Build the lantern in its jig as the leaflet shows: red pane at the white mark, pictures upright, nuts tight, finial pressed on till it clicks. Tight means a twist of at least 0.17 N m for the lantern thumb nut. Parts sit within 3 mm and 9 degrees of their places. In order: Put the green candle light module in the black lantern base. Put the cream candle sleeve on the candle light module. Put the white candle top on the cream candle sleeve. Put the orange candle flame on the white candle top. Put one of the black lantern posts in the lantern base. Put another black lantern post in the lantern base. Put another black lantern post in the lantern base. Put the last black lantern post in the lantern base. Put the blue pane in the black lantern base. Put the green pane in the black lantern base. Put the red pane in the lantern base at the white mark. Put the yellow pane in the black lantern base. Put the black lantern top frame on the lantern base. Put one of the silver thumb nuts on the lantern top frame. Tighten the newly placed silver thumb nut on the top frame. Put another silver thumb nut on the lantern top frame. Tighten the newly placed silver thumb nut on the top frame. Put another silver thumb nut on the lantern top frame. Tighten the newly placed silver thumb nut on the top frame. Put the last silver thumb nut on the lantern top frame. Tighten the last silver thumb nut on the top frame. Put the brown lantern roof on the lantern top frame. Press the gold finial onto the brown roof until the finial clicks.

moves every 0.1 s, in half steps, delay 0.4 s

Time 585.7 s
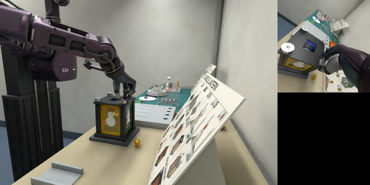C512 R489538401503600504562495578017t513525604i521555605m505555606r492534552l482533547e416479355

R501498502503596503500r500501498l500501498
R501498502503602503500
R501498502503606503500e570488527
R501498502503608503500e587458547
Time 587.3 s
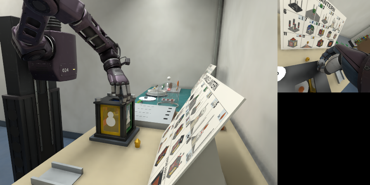C512 R489538401504600504547502412018t513523605i520554605m506553605r492536547l482535543e440460374

R498500501496386495500i500502500e402600428
R498500501498386494500r500499503l500499501
R501500502498400494500t500501499l500498504
R501498502498412494500r500499506l500499503
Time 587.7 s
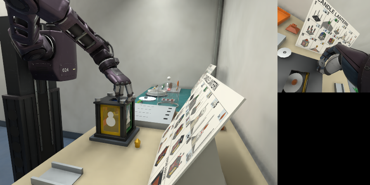C512 R489537402503600505584500446024t513520605i520557605m506557605r492535547l482535543e429463365

R503498501498420494500e487514494
R502498499498422494500l500500501
R501498502499422496500r500500502l500500501
R501498502499416496500r500500502
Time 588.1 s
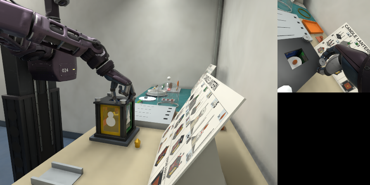C512 R488538401502600504598497519028t513518605i520559605m505559605r492534549l482534544e414475355

R501498504498404494500l500500501
R499500504498392494500l501500501
R499500504496386495500e575514528
R499500504496398495500l500500501
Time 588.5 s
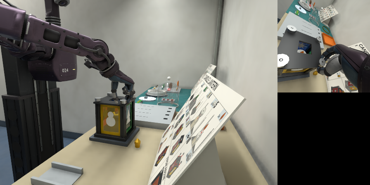C512 R488538401503600504574495567027t513519604i520559605m505559605r492534553l481533546e414479354

R501498504499438496500l500500501
Rl500500501
R498498501498496501500l501499502
Rl500500501
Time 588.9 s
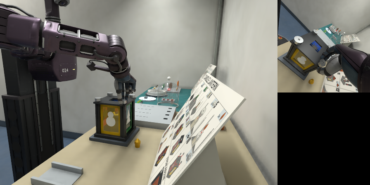C512 R488538401503600505512495599027t513519604i520559605m505559605r492534555l482533547e425485358

Rl500500501
hold
R499500503500510500500
R499500503500526500500
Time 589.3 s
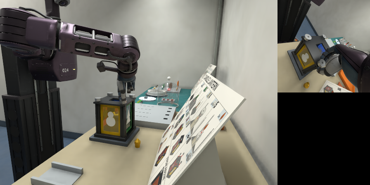C512 R489537401504600505485495599027t513519604i520559605m505559605r492534555l482533549e431485360

R499498503501536502500
R499498503501538502500
R499498503503538501500
R499498503503536501500e468492487
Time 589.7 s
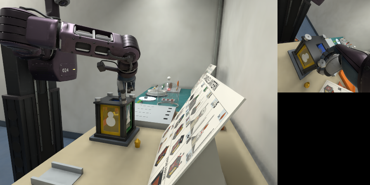C512 R489538401503600505487496599027t513519604i520559605m505559605r492534555l482533550e430485360

R499498503500526500500
hold
R499500503
hold
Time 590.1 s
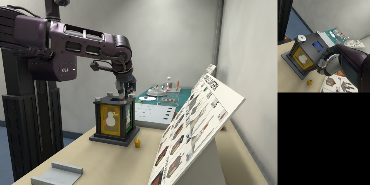C512 R489538401503600505513495599027t513519604i520559605m505559605r492534555l482533550e425485358

hold
R499500503500506500500
R501500502500512500500
hold
R499498503500504500500
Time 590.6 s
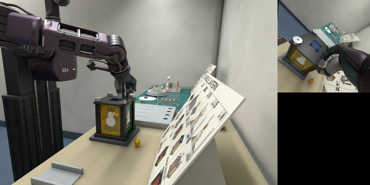C512 R489537401504600504524495597027t513519604i520559605m505559605r492534555l482533550e422484357

hold
hold
hold
Rt500504500i500496500m500495500
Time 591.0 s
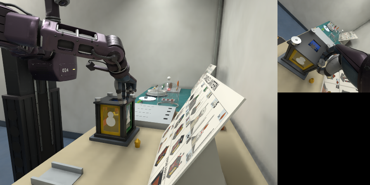C512 R489538401504600504529495596027t513519604i520559605m505559605r492534555l482533550e421484356

hold
Ri500496500m500495500
Rt500503500i500501500m500500499
Rt500504499i500498499m500496498
Rt501516495i499492498m499491496r500500498l500500499
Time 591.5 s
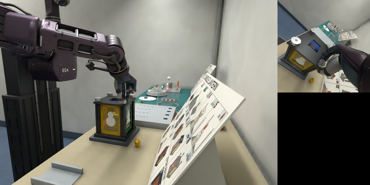C512 R489537401504600504529495595024t513521604i520557605m505557606r492534555l482533550e421484356

Rt503526490i498486496m499485494l500500498
Rt503527488i498485495m499484493r500500497l501500498
Rt502524491i498487496m500486495l501501498
Rt501518494i498490497m500490496r500500498l501501498
Rr500500498l500500498
Rt501519493r500500498l500500498
Rr500500498l500500498
hold
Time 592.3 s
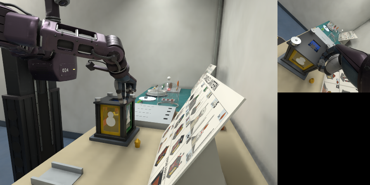C512 R489538401504600504529495595017t513525604i520555605m505554605r492534552l482534547e421484356

Rr500501498l500500498
R501500502500506500500
R501500502501542502500
R499500503503580503500e454476488
R498500501503592503500t501520493i499489497m500489496r499501499l500501500
R499500503503584503500t501523491i498487496m500487495
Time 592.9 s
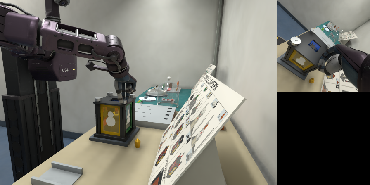C512 R489538401504600504529495595017t513525604i520555605m505554605r492534549l482534544e421484356

R499500503504578505500t503526489i498485495m499485494e480480498
R499500503504578505500t503527488m499485493r500501499e485508494
R499500503503580503500e496528495
R501500502503566501500t505527488
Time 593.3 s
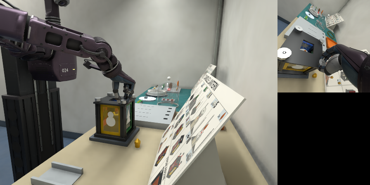C512 R489538401504600504572495570017t512525604i520555605m505554605r492535548l482534543e415480355

R501498502502538499500
Rt505524491i497488496m499486494l500500499
Rt505519494i498491497m499489496
Rt505519493
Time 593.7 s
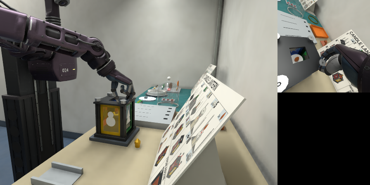C512 R488538402503600504597496523016t510525604i521554605m505554605r492536547l482535543e412480354

R501500502501506502500
R501500502501536502500
R501500502501570504500
R501500502503590503500
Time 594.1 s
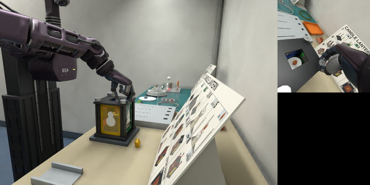C512 R488537402504600505599495514017t512525604i520554605m505554605r492536547l481535542e413481354

R501500502503586503500t503522491i498488496m500489495e564478527
R500500500501558502500t504525490i497487496m500488495
R500498500t505528488i497486495m500486494
Ri497487495
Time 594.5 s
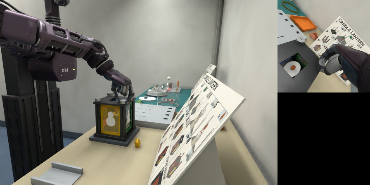C512 R488538401503600505598497482017t512525604i521554605m505553605r492536547l481535542e416481355

Rt507528488
hold
R498500501501518502500e514478510
R499500503503548503500e543450534
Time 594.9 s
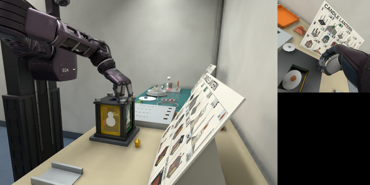C512 R489538402504600504587498451016t511524604i520553605m505553605r492536547l481535542e425478359

R501500502504572505500e566428558
R501500502502584506500e571418573
R498498501501568504500e553434564
R498498501501536502500t509529487
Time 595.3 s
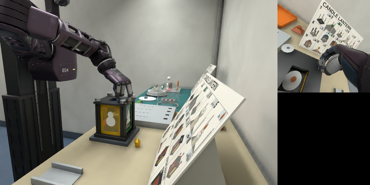C512 R489538401504600505583499444016t512524604i520553605m505553605r492536547l481535542e426477359

R497498499
R497498499500502500500
hold
Rt512529487
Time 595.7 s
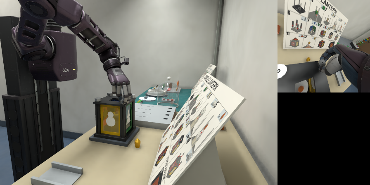C512 R489538402504600504548502412016t509524604i520553605m506554605r492536547l481535542e439462372

Rt509523492i498491497m499489496
R498500501500494500500t503508498i499497499m500496499e496492501
R498500501500484500500t499499500i500501500m500501500e490484501
R498500501499450498500t499497500i500503500m500503500
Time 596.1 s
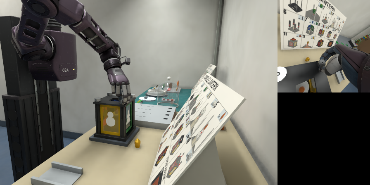C512 R489538401504600504546502411016t509524604i520552605m506554605r492536547l481535542e440461373

R499500503499414496500t499496499i500505500m500505500
R497500503496392495500e413552422
R497498503496390495500t500498500i500501500m500503500r500500501l500500501e402584417
R499498503496390493500t502500501i500501501r500499503l501498502e402592429
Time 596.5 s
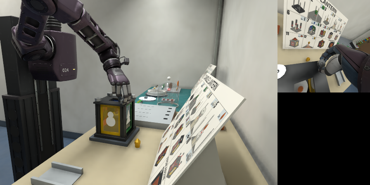C512 R489538401503600504553502415020t509522604i520554605m506554605r492536547l481535542e439460373

R501498502497390492500t503500501l501498504
R501498502497400492500
R501496502497414492500t501500500r500500502
R503498501498422494500l500500501e485508494
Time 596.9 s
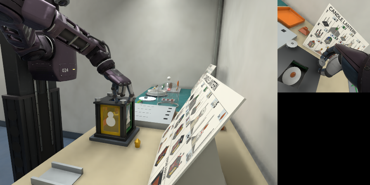C512 R488538401502600505595500469027t508518604i520558605m506559605r492536547l481535543e425468361

R503498501498422494500r500500502l500500501e493532492
R503498501498422494500t501500500l500500502e503558491
R501498502498432494500r500500502l500500502
R499498503501460496500i500501500l500500502
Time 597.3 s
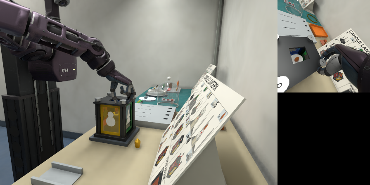C512 R488538401503600504594496534027t511519604i520558606m506559605r492535550l482533546e413475355

Rr500500502
R499498503500498500500t500501500l501500502
R499498503
Rr500499501
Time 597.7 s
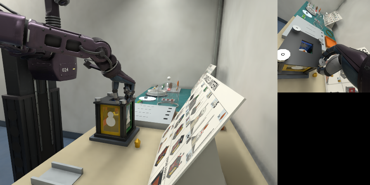C512 R489538401504600504567494574027t512519604i520558606m506559605r492535552l482533548e414483354

Rt500503500i500495500m500496500r500499502
Rt500504500i500494500m500495500
Rt500504500i500493500m500495500
Rt500504500i500498499m500499499
Rt501508498i499494498m499496498r500500499l500500499
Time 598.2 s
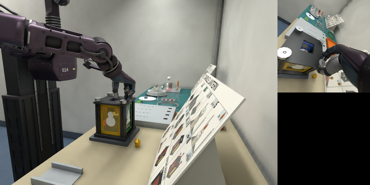C512 R489537401504600505566494575027t512520604i520559606m506559605r492535554l482533550e414483354

Rt502519494i498489496m499490496r500500497l500500498
Rt503529488i497483494m499485494
Rt503528488l501500498
Rt503528488i497482494m500486494r500500498l501500498
Rr500500498
